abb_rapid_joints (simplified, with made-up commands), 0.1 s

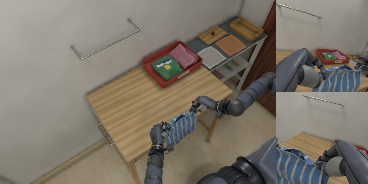R joints 66 25 -81 130 14 -82 102, 457 65 1062, 26 48 -84, 95 4 32, 0, tips 15 44 124, 22 54 127, 2 49 125, -13 47 122, -28 49 109. L joints -44 87 18 126 42 7 84, 452 226 1062, 20 -83 -52, -95 -3 -31, 0, tips 13 -41 123, 17 -55 123, 7 -45 62, -10 -43 56, -22 -42 51. Torso joints 748. Base. Camera 43 551 2099, 53 -24 -81, -51 -86 -8
T_ROB_R: MoveAbsJ [65.8,25.1,-81.1,130.3,13.7,-82.4,101.6], v10, fine, tool0;
T_ROB_R: g_MoveTo 0.0;
T_ROB_R: Set_thumb [14.7,44.0,124.3];
T_ROB_R: Set_index [22.0,53.8,126.7];
T_ROB_R: Set_middle [1.9,49.1,125.1];
T_ROB_R: Set_ring [-12.6,46.7,121.9];
T_ROB_R: Set_little [-27.9,49.4,109.3];
T_ROB_L: MoveAbsJ [-44.1,86.8,18.3,126.4,42.0,6.8,83.7], v10, fine, tool0;
T_ROB_L: g_MoveTo 0.0;
T_ROB_L: Set_thumb [13.5,-41.4,122.7];
T_ROB_L: Set_index [16.9,-55.2,123.4];
T_ROB_L: Set_middle [6.6,-44.8,62.5];
T_ROB_L: Set_ring [-10.1,-42.9,55.8];
T_ROB_L: Set_little [-22.0,-41.5,51.1];
Set_torso [747.7];
Set_base [0.0,0.0,0.0];

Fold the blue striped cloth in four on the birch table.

T_ROB_R: MoveAbsJ [65.4,25.4,-82.7,129.8,13.0,-81.4,102.9], v100, fine, tool0;
T_ROB_R: Set_thumb [21.6,86.6,97.5];
T_ROB_R: Set_index [17.9,25.7,112.2];
T_ROB_R: Set_middle [5.5,36.8,117.9];
T_ROB_L: MoveAbsJ [-33.2,86.7,5.4,125.6,46.1,7.8,78.7], v600, fine, tool0;
T_ROB_L: Set_thumb [21.1,-78.2,100.4];
T_ROB_L: Set_index [23.8,-22.1,102.4];
T_ROB_L: Set_middle [6.5,-44.8,62.4];
T_ROB_L: Set_ring [-10.2,-43.1,55.5];
T_ROB_L: Set_little [-21.6,-41.5,51.1];
Set_torso [745.6];
